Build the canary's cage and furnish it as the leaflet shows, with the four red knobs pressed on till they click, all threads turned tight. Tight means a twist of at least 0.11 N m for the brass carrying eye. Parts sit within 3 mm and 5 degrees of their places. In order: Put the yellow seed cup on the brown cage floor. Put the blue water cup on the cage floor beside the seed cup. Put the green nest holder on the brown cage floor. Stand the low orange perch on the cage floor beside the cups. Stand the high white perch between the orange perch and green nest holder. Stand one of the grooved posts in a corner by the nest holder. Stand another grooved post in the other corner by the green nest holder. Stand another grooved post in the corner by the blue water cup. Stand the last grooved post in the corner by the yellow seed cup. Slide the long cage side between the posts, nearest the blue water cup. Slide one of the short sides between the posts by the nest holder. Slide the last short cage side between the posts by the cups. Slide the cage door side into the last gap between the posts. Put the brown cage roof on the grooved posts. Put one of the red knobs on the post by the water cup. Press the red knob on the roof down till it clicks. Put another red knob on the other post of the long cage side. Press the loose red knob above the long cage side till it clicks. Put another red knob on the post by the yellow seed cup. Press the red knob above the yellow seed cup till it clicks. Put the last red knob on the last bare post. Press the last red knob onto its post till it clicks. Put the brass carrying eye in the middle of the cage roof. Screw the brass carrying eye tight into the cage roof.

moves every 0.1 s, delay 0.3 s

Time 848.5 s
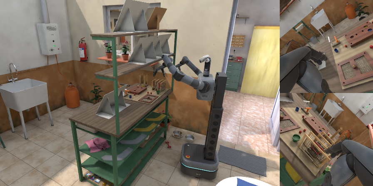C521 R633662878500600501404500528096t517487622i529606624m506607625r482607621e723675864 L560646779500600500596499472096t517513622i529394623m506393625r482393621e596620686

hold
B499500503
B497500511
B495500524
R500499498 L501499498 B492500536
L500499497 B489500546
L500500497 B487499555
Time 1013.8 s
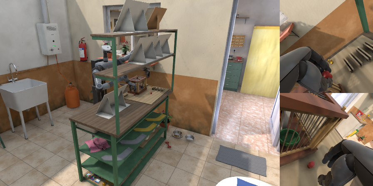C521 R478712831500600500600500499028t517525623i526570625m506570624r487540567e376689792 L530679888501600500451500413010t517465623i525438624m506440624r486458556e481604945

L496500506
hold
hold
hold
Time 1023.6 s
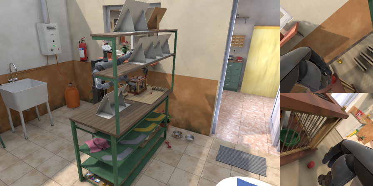C521 R479712830500600500600500499028t517525623i526570625m506570624r487540567e376689792 L525674895499600500452500413012t517467623i525438625m506438624r487460564e480603952

L511510479500502500500i500499500
L514519473500506500500
L515526469500510500500e507510470
L514531469500512500500
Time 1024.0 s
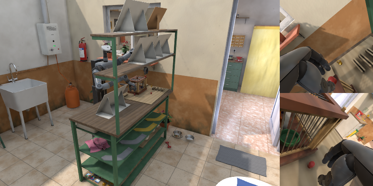C521 R478712831500600500600500499028t517525623i526570625m506570624r487540567e376689792 L527672889499600500450500413029t517476624i526431625m506431625r487460567e481603946

L513535470500512500500
L512539471499513499500
L512541472499513499500
L511540473499512500500
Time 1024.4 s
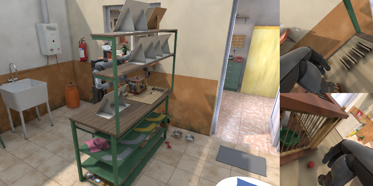C521 R478712830500600500600500499028t517525623i526570625m506570624r487540567e376689792 L533685876498600501437500423029t517476624i526431625m506431625r487460567e484609932

L511540473499512500500
L510538474499512499500
L509536475499512499500
L508531479499510499500
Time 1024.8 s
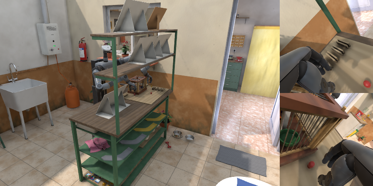C521 R478712831500600500600500499028t517525623i526570625m506570624r487540567e376689792 L538701865498600501425499434029t517476624i526431625m506431625r487460567e486620922

L507525483499507499500
L505518489500504499500
L503512494500502499500
L501506497
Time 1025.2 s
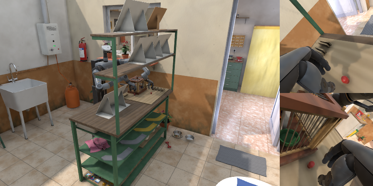C521 R478712830500600500600500499028t517525623i526570625m506570624r487540567e376689792 L542716855498600501415499447029t517476624i526431625m506431625r487460567e486631913

L500502499
hold
hold
L501505500499500500500
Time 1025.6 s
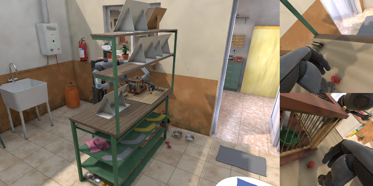C521 R478712831500600500600500499028t517525623i526570625m506570624r487540567e376689792 L543721852499600501414500449029t517476624i526431625m506431625r487460567e486634911

L502512500
L501516500
L501516500t500496500i500503500m500503500
L500514500t500490500i499508500m500508500
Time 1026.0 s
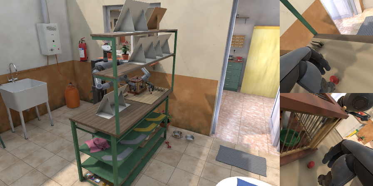C521 R478712831500600500600500499028t517525623i526570625m506570624r487540567e376689792 L543723852499600500414500449029t517476624i526431625m506431625r487460567e486636911

L500510500499500499500t500493500i499507500m500506500
L500505501t500494498i500502499m500502499r500500499
Lt501489496i500505498m500505498r500500497
L500500500t501484495i499507498m500507497
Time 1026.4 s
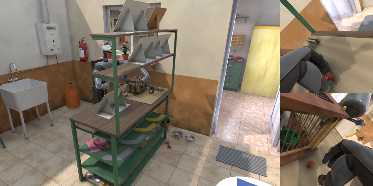C521 R478712830500600500600500499028t517525623i526570625m506570624r487540567e376689792 L543729852500600500414500449017t517469624i525437625m506436625r487460567e486640909

Lt501487496i499508498r500500497
Lr500500497
L500498500r500500497
L499491501m500506498r500500497
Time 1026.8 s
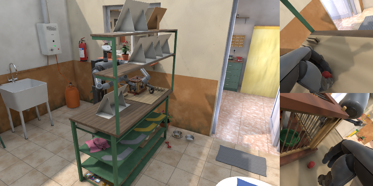C521 R478712831500600500600500499028t517525623i526570625m506570624r487540567e376689792 L543729852500600499414500449011t517465622i525438624m506438624r487460563e486640909

L499482501500501500500t501489497r500500497
L496472500500506500500
L492466500500512500500r500499498
L488462500500516500500e501464521
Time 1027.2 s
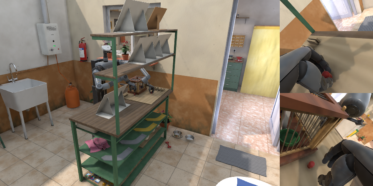C521 R478712830500600500600500499028t517525623i526570625m506570624r487540567e376689792 L543726852500600499414500449011t517465622i525438624m506438624r487460560e486637911

L484461500500517501500
L481462500501518501500r500499499
L479464498500518500500
L478465497500518500500
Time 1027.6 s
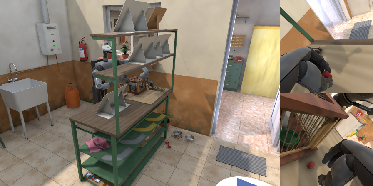C521 R478712831500600500600500499028t517525623i526570625m506570624r487540567e376689792 L538710852500600499405500470011t517465623i525438624m506438624r487459558e486622920

L476465497500518501500
L475466496500518501500
L473468496500518500500
L470471496500518500500
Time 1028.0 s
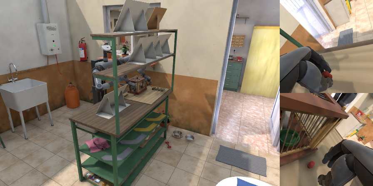C521 R478712831500600500600500499028t517525623i526570625m506570624r487540567e376689792 L528694851500600499400500497011t517465623i525438624m506438624r487458557e485611931

L468474496501518501500
L466480496501518501500e493488516
L465485496500517500500
L467490496500515500500
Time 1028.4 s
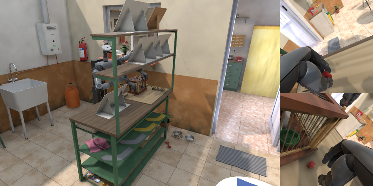C521 R478712831500600500600500499028t517525623i526570625m506570624r487540567e376689792 L514680849500600500404500528011t517465623i525438624m506438624r487458557e482604940

L472494497500511501500
L478498498500507501500
L485500499
L493500499
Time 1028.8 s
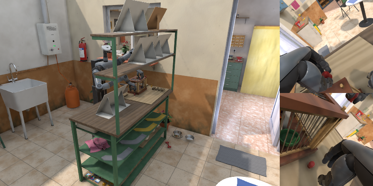C521 R478712831500600500600500499028t517525623i526570625m506570624r487540567e376689792 L500676848499600500412500547011t517465623i525438624m506438624r487458557e480601945

hold
L500500500
hold
hold
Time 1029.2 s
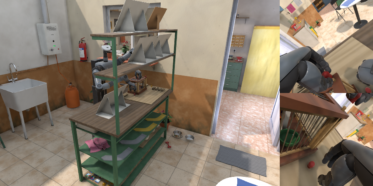C521 R478712831500600500600500499028t517525623i526570625m506570624r487540567e376689792 L497676847499600500412499548011t517465623i525438624m506438624r487458557e480601945

L499502500499500500500
L498503500498500500500m500507497r500499499
L498504501498500499500
L498505501
L498505500
L499505500
